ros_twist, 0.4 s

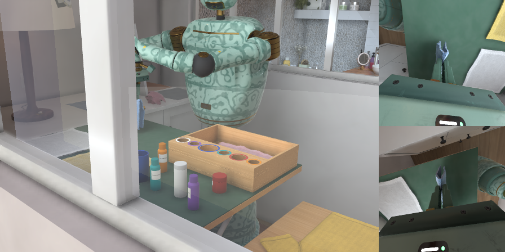R 461 -305 146, -1 0 -100, -100 3 1, 6. L 465 -116 145, -1 -1 -100, 100 -4 -1, 4. Base. Camera 1484 1094 517, -71 -64 -30, -67 74 1

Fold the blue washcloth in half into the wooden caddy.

right_twist: {linear: {x: 0.007, y: 0.035, z: 0.086}, angular: {x: 0.00, y: 0.00, z: 0.02}}
right_gripper: {position: 0.007}
left_twist: {linear: {x: 0.005, y: 0.034, z: 0.086}, angular: {x: 0.02, y: 0.00, z: 0.02}}
left_gripper: {position: 0.000}
cmd_vel: {linear: {x: 0.000, y: 0.000}, angular: {z: 0.000}}
